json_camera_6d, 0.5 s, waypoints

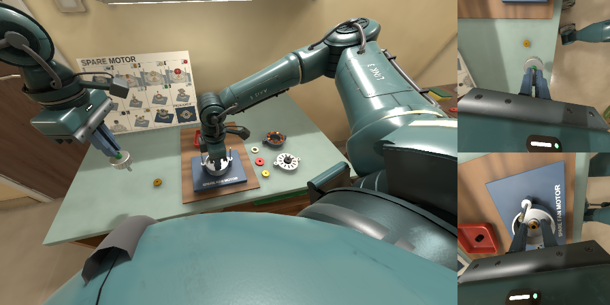R -40 32 519, 0 63 77, 22 75 -62, 29. L -263 -8 344, 0 64 77, 0 77 -64, 7. Base. Head -29 50. Camera 481, 0 -64 -76
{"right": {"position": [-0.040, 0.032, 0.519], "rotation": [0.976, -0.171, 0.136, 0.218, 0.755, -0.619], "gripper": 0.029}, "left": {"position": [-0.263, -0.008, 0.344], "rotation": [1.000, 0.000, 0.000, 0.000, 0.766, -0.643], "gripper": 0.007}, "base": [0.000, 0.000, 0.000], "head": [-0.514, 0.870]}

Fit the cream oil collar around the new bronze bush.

{"right": {"position": [-0.029, -0.022, 0.466], "rotation": [0.976, -0.171, 0.136, 0.219, 0.755, -0.618], "gripper": 0.029}, "left": {"position": [-0.263, -0.009, 0.344], "rotation": [1.000, -0.001, 0.000, 0.001, 0.767, -0.642], "gripper": 0.000}, "base": [0.000, 0.000, 0.000], "head": [-0.513, 0.869]}
